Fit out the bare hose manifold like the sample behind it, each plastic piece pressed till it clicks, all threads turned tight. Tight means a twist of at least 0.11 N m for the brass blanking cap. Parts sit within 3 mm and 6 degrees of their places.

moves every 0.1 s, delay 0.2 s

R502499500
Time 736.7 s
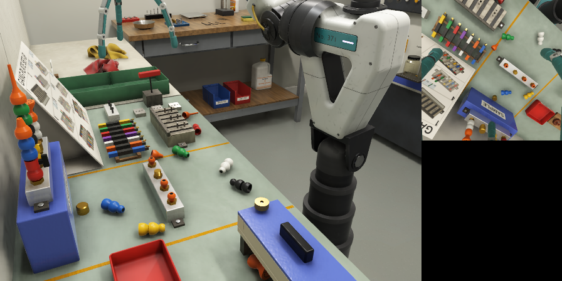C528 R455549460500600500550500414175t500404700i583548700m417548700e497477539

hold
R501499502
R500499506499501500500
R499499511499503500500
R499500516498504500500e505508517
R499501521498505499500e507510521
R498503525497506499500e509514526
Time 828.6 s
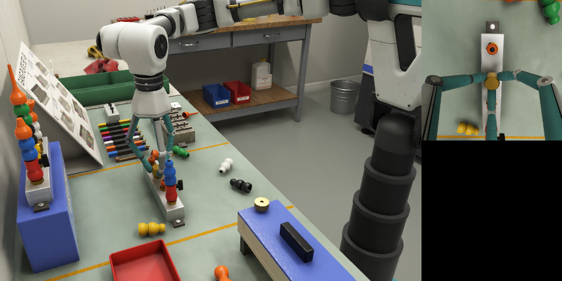C528 R468615429500600500595500468020t500484699i514508699m486508699e495541514

R502497499500536500500
Rt500518494i477487490m520485490
hold
hold
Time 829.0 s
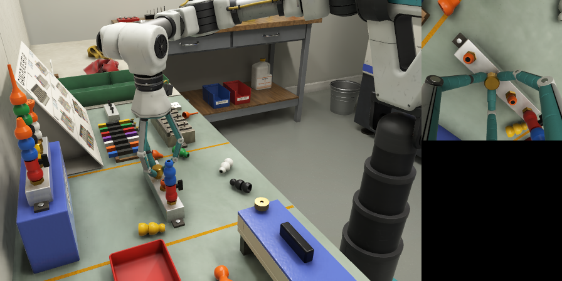C528 R468615429500600500559500419020t500484699i514508699m486508699e495542514

hold
Rt500514495i482491493m516489493
Rt500505499i494497498m505496498
Rt500499500i501500500m499500500
Rt500499500i501501500m499501500
Rt500499500i501501500m499501500
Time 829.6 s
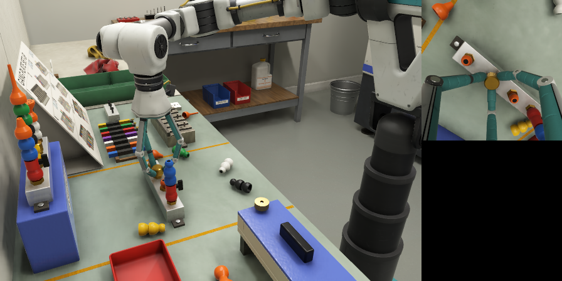C528 R468615429500600500557500418021t500483699i515508699m485508699e495542514

Rt500499500i502501500m498501500
Rt500496500i504502500m496502500
Rt500494499i504503500m496502500
Rt500496500
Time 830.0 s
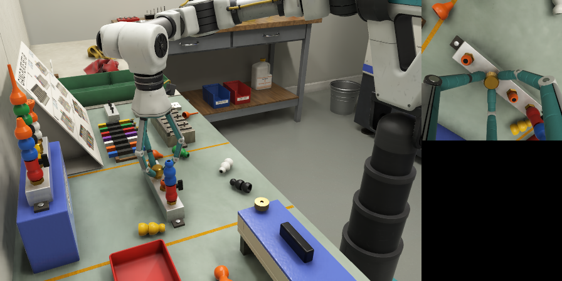C528 R468614429500600500557500418026t500481699i517509699m483510699e495542514

Rm498501500
R501499500500496500500
R501499500500475500500
R501499500500451500500
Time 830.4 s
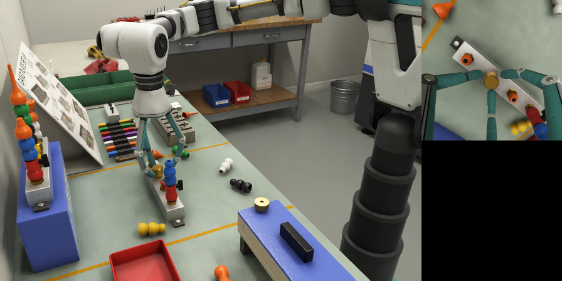C528 R468614429500600500557500418035t500476699i520512699m479512699e495542514

R501499500500432500500e499493502
R501499500500422501500
R501499500500418501500
R502499500500417500500
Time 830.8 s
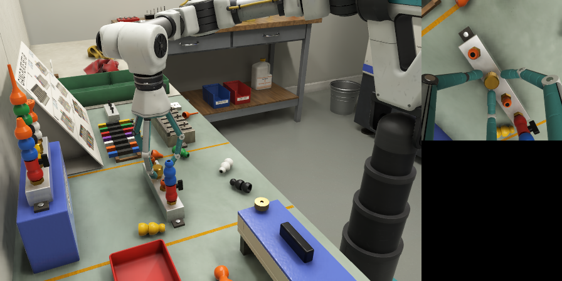C528 R468615429500600500589500454035t500476699i520512699m479512699e495540514

R502499499500416500500
R502498499500416500500
R502498499500416500500
R502498500500416500500
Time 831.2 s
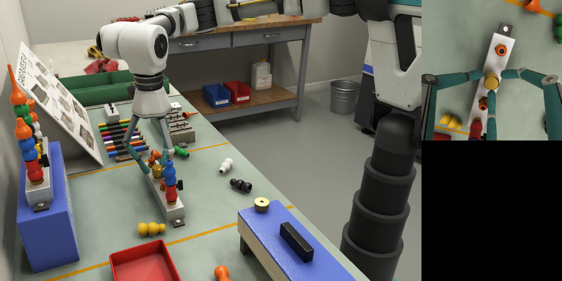C528 R468615429500600500592500539036t500476699i520512699m479512699e495539514

R501499500500416500500
R501499500500416500500
R501499500500416500500e499494501
R501499500500416500500
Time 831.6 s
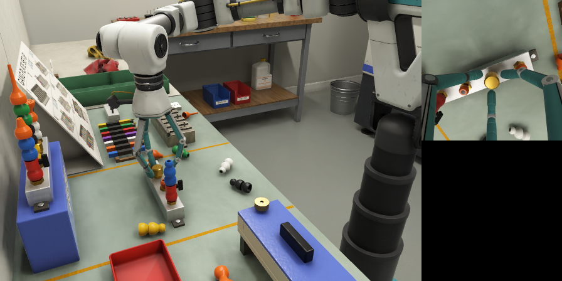C528 R468615429500600500527500596036t500476699i520512699m479512699e494538514

R501498499500416500500
R502499499500416500500
R502498499500416500500
R502498500500416500500
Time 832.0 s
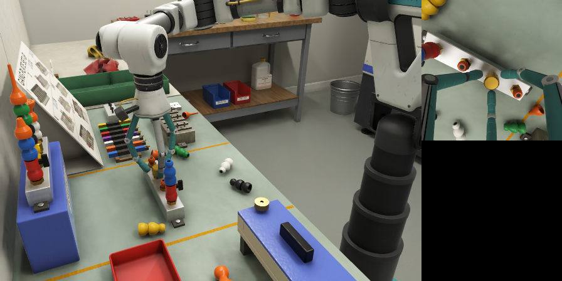C528 R468615429500600500442500582036t500476699i520512699m479512699e494536514

R501498500500416500500
R501499500500416500500
R501499500500416500500e500495502
R501499500500420500500t500502500i499499500m502500500
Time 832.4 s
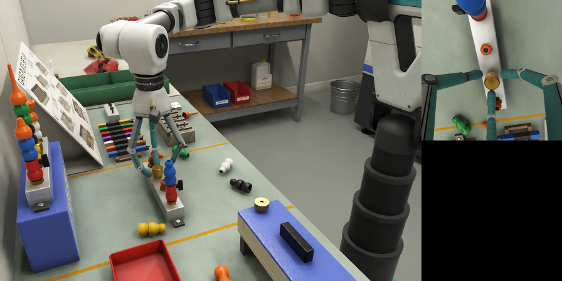C528 R468614429500600500400500507036t500476699i520512699m479512699e494536514

R502499500500441500500t500505500i497498500m506497500
R502499499500465500500m503498500
Rt500505500i497498500m503498500
Rt500504500i497498500m503498500
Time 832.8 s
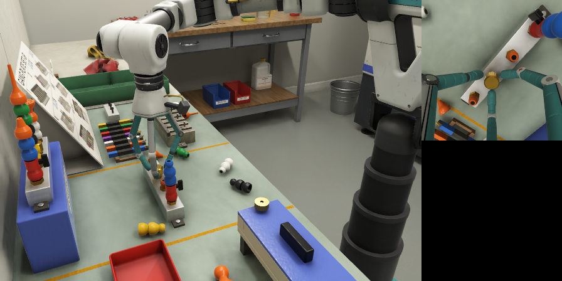C528 R468615429500600500424500435029t500479699i519511699m482510699e494534514

Ri497498500
Rt500499500i497498501m499500501
Rt500509497i491495497m510495497
Rt500518493i480489491m521488491
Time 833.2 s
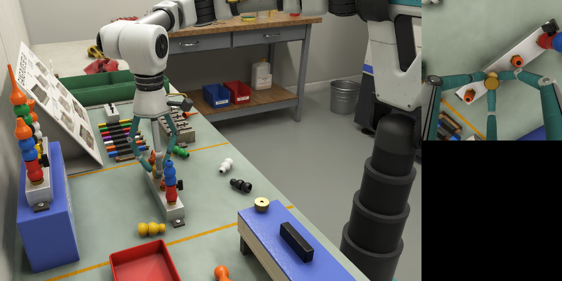C528 R468615429500600500430500429023t500482699i515508700m484509700e494534514

Rt500520493i478488490m524486490
R501498500500504500500
R501498500500525500500
R501498500500549500500m522485490
R501498500500568500500
R501498500500578500500
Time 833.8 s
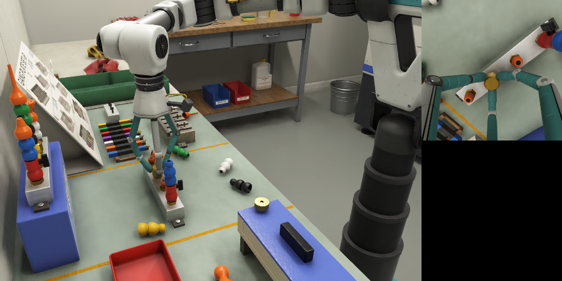C528 R468615429500600500422500438020t500484698i514507699m486510699e494535514

R501498500500582500500i478491491m520483490
R501498500500583500500
R501498500500584500500t500519493i476490490m522481489e501502502
R502498500500584500500t500518494i478491491m521483490
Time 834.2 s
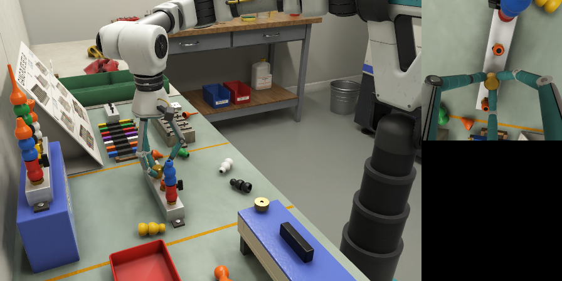C528 R468615429500600500401500513020t500484698i514507699m486510699e494536514

R502498500500584501500t500521493i475489489m524481488
R502498500500584501500t500519493i477489490m522483489
R502498500500584500500i478487490m524485489
R502498500500584500500t500517494i480487491m523486490
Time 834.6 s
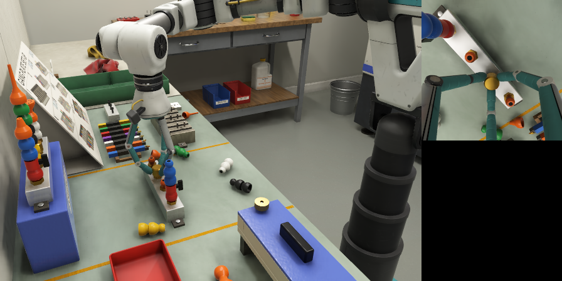C528 R468615429500600500448500585020t500484698i513509698m484507699e494537514

R502497500500584500500
R502497500500584500500t500520493i477486489m526484488e500501500
R502497500500584500500t500523492i473484487m529483486
R502497500500584500500t500521492i476485488m527484487
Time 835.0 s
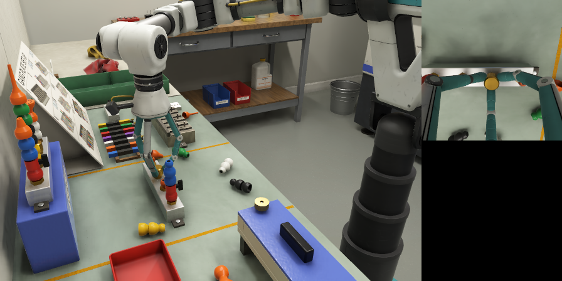C528 R468615429500600500533500594020t500484698i513509698m485507699e495539514

R502497499500584500500t500518494i479487491m524486490
R502497499500584500500t500517494i480487491m523486490
R502497499500584501500
R502497499500584501500
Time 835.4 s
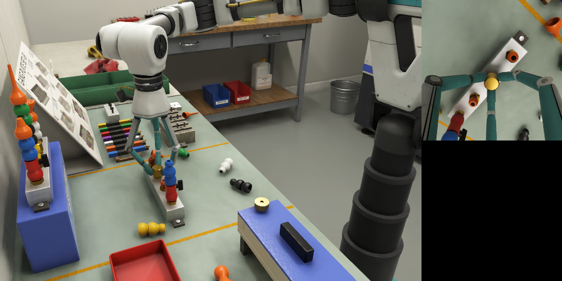C528 R468615429500600500594500534020t500484698i513508699m485508699e495539514

R502497499500584500500
R502497499500580500500t500519494i478486490m524485489
R502497499500560500500t500517494i480487491m522486490
hold
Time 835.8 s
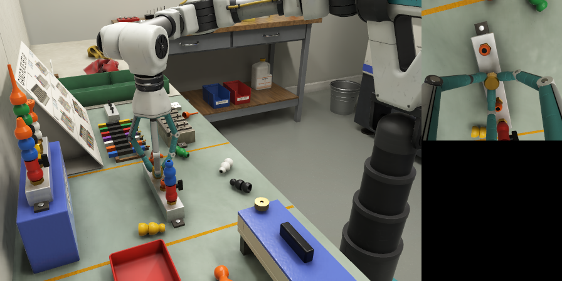C528 R468615429500600500586500448020t500484698i514508699m485508699e495541514

R501497499500516500500
hold
hold
Rt500520493i476486489m525484488
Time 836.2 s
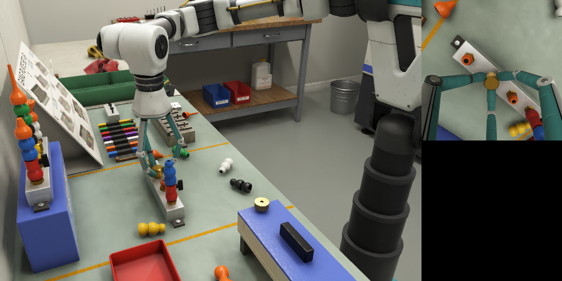C528 R468615429500600500558500418020t500484699i514508699m485508699e495542514

Rt500516495i480489492m521487491
Rt500506499i493496498m507496498
Rt500499500i501500500m499500500
Rt500499500i501500500m499501500
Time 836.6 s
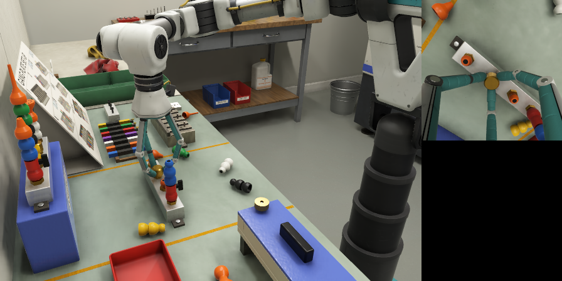C528 R468615429500600500557500418021t500483699i514508699m485508699e495542514

Rt500498500i501501500m498501500
R502499500t500498500i501501500m498501500
Rt500496499i503502499m496502500
Rt500497499
Rt500498500i503502500
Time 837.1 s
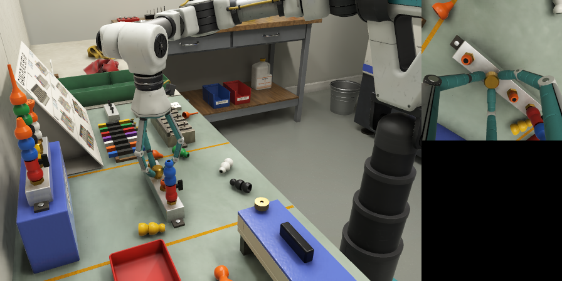C528 R468614429500600500557500418027t500480699i517509699m483509699e495542514

Rt500499501m499501500
R501499500500496500500t500499501m499501500
R501499500500475500500
R501499500500451500500t500499500i501501500e499494501
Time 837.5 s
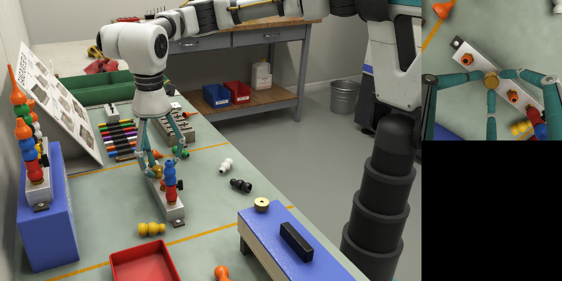C528 R468615429500600500557500418033t500477699i520511699m480511699e495542514

R502499500500432500500
R502498500500422501500
R502498500500418500500
R502498499500417500500
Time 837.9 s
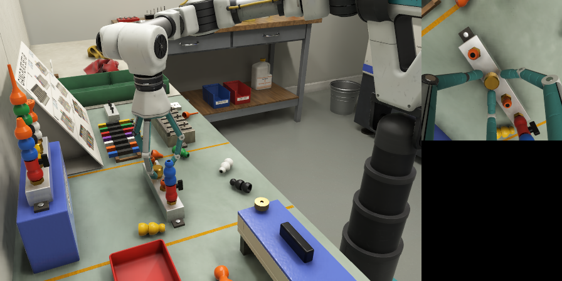C528 R468615429500600500589500454035t500476699i521512699m479512699e495540514

R501498499500416500500
R501499499500416500500
R501499500500416500500
R501499500500416500500
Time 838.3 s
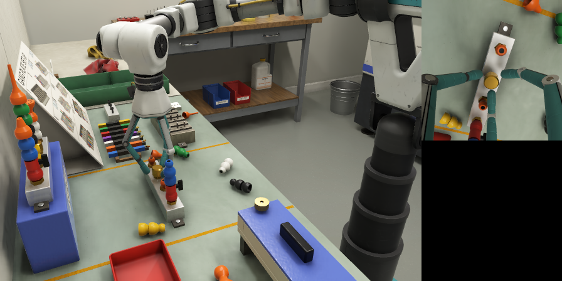C528 R468615429500600500592500539036t500476699i521512699m479512699e495539514

R501499500500416500500e500494503
R502499500500416500500
R502498500500416500500
R502498499500416500500
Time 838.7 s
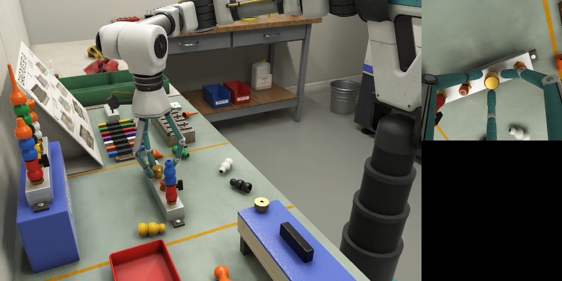C528 R468615429500600500527500596036t500476699i521512699m479512699e494538514

R502499499500416500500
R501499500500416500500
R501499500500416500500
R501498500500416500500
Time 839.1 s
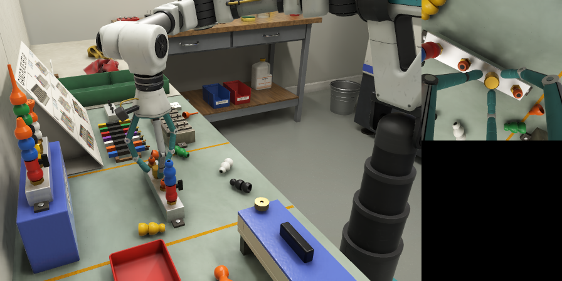C528 R468615429500600500442500582036t500476699i521512699m479512699e494537514

R501498500500416500500
R501498499500416500500e499494500
R501499499500416500500
R502499499500420500500t500502500i498499500m502499500
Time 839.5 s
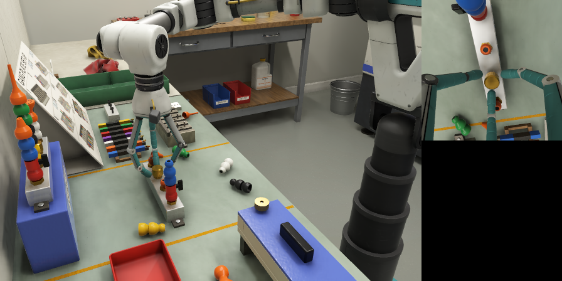C528 R468615429500600500400500507036t500476699i521512699m479512699e494536514

R502499500500441500500t500504500i496498500m504498500
R502498500500465500500t500504500
Rt500504500i497498500m504498500
Rt500504500i497498500m503498500
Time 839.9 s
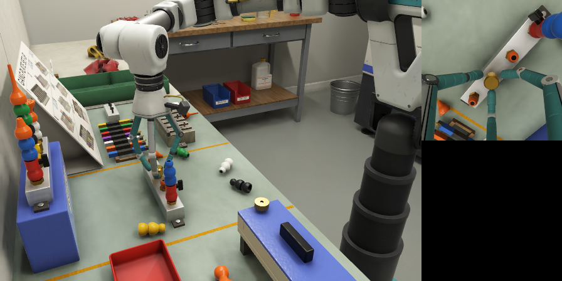C528 R468615429500600500424500435030t500479699i519511699m482510699e494534514

Rt500504500i497498500m503498500
Rt500501500i499500500m501500500
Rt500508497i490495496m511494496
Rt500515494i481489492m520489492
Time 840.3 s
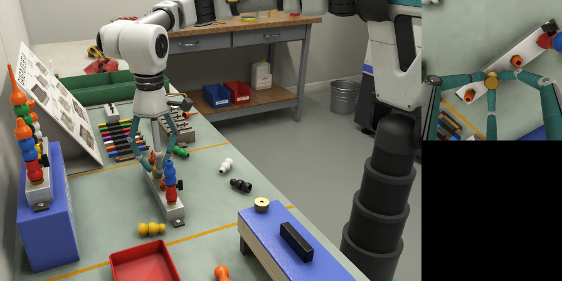C528 R468615429500600500430500429021t500483699i515509699m485509699e494534514

Rt500519493i477486490m525486489
R501499499500504500500i477486490
R501498499500525500500
R501498499500549500500
R502498499500568500500m523486490
R502498499500578500500t500516494i478489491m521486491
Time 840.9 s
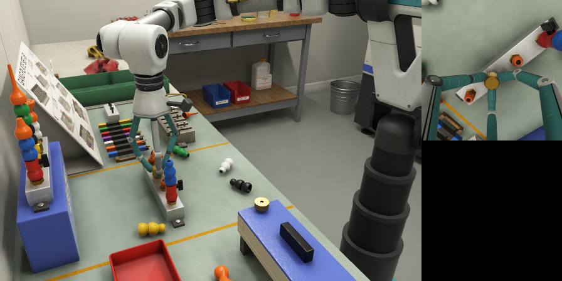C528 R468615429500600500422500438020t500484698i515507698m486509699e494535514

R502498499500581500500
R501498500500583500500
R501498500500584500500e501502502
R501498500500584501500t500517494i476488490m523485489
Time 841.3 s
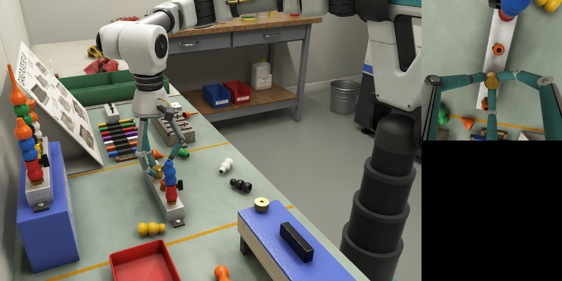C528 R468615429500600500401500513020t500484698i514508698m486509699e494536514

R501498500500584501500t500519493i475487489m524484488
R502498500500584501500t500518494i476488490m523485490
R501498500500584500500t500516494i478489491m521486490
R501498500500584500500
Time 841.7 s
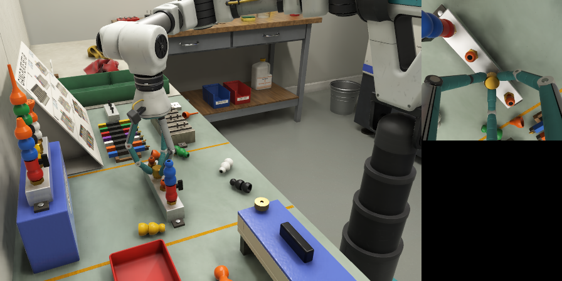C528 R468615429500600500447500585019t500484698i514508698m486508698e494537514

R501498500500584500500t500517494i476488490m523485490
R502498500500584500500t500519493i475487489m525484488e501503502
R502498500500584500500t500520492i473486488m526483487
R502498500500584500500t500522492i472485487m528482486
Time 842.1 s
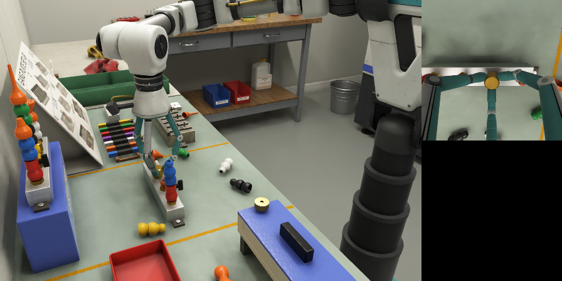C528 R468615429500600500533500594020t500484698i514508698m486508698e495539514

R502498500500584500500t500523491i470484486m529482485
R502498500500582501500t500524491i469483485m531481484
R502498500500573501500
R502498500500560500500
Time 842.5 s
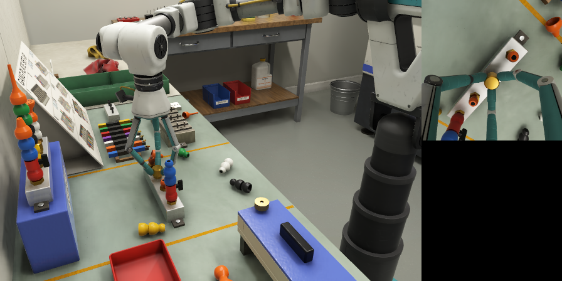C528 R468615429500600500594500534019t500484698i514508698m486508698e495540514

R502498500500540500500
R502498500500523500500i467486485m529478485
Ri465488485m527477485
hold
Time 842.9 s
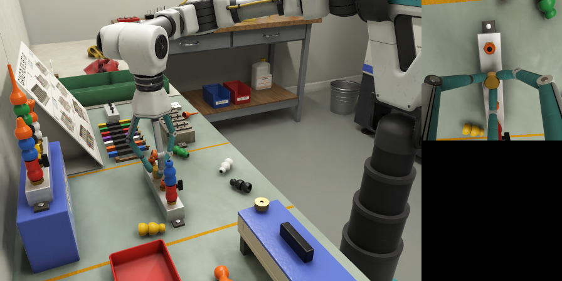C528 R468615429500600500597500474019t500484698i516505698m489510698e495541514

Ri464489485m526476485
hold
Rt500529488i459486480m531472481
Rt500535484i452482474m539468474
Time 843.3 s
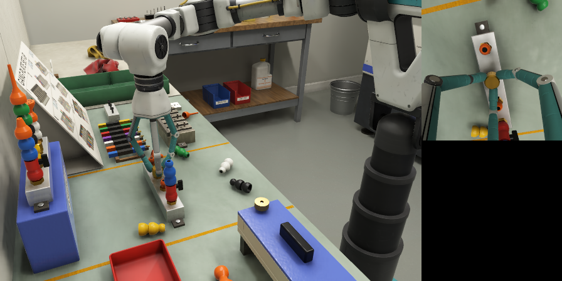C528 R468615429500600500595500468019t500484698i516506698m488510698e495541514

R502498500500501500500t500536483i450481472m540467473
R502497500500511500500
R502497500500520500500e500498501
R502497500500520500500
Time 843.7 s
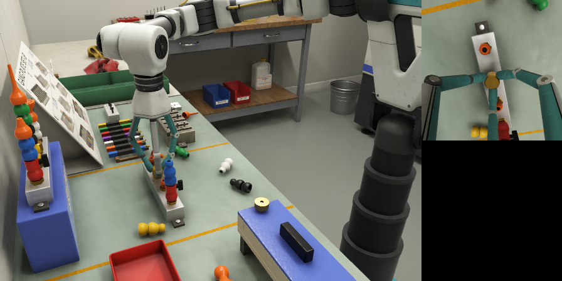C528 R468615429500600500595500468018t500485698i515506698m488509698e495541514

Ri449482472m539466473
hold
hold
Ri449483472m539464473
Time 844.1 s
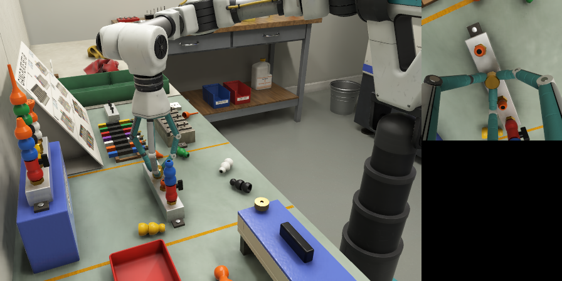C528 R468615429500600500588500452018t500485698i515506698m488509698e495541514

hold
Rt500527489i459487481m530472481
Rt500510497i485495495m511490495
Rt500499500i501500500m500501500
Rt500499500i501501500m499501500
Rt500499500i501501500m498500500
Rt500499500i501502500m498500500
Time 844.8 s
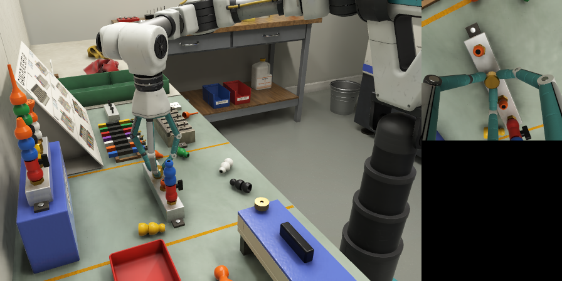C528 R468615429500600500587500451023t500482698i518506699m487511699e495541514

Rt500498500i502502500m498501500
Rt500498500m498501500
hold
Rt500499500i501502500m497501500
R501497499t500498501i501503501m496500501
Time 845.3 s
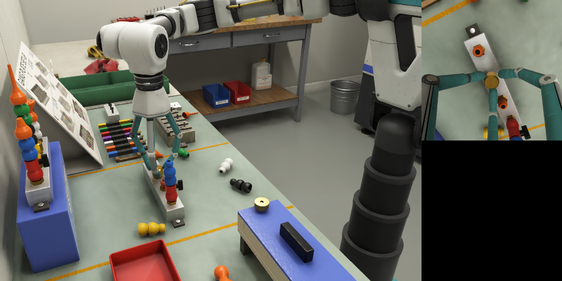C528 R468615429500600500587500451029t500479698i520508699m484512699e495540514

R501487497500498500500t500497501
R501476491500494500500m497500501
R499468471500485500500i501501500
R496466449500477500500t500499500m499500500
R494470430500471500500
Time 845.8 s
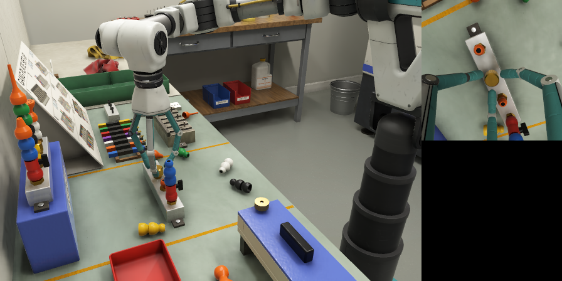C528 R468611428500600500588500453034t500477699i521511700m480512700e494539512

R493476420501469501500
R493486416501467501500
R494496419500467501500
R496513439500473501500
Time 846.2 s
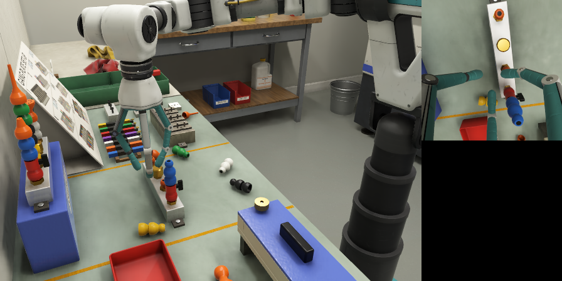C528 R465602407501600500598499481036t500476699i521512699m479512700e490535489

R498527463499482501500
R500532484
R501528495
R501519499
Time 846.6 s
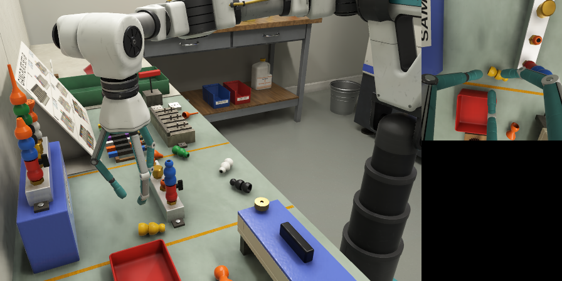C528 R464606389500600501600500508036t500476699i521512699m479512700e492537473

hold
R502503500
R502500500500500500500
hold
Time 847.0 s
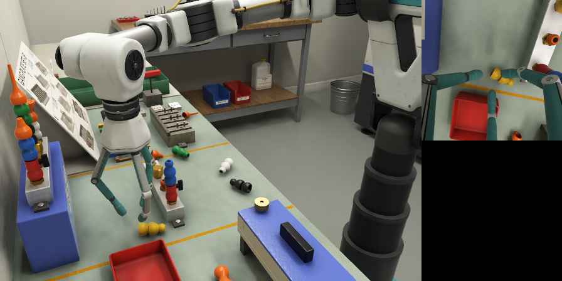C528 R463613388500600500599500510036t500476699i521512699m479512700e492539473

hold
R501507500
R501515500500501500500
R501521500
R501521500
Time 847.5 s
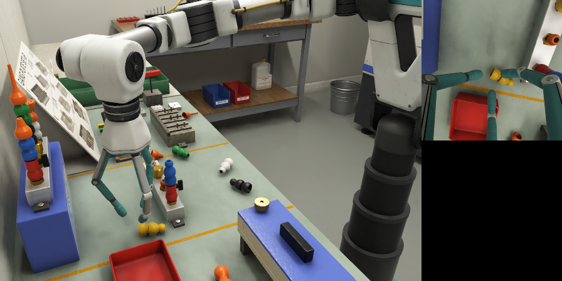C528 R463614388500600500599500510036t500476699i521512699m479512700e492540473

R502518500
R502515500t500502500i497499500m503498500
R502511500t500504500i496498500m504497500
R501507500t500504500i496498500m504497500
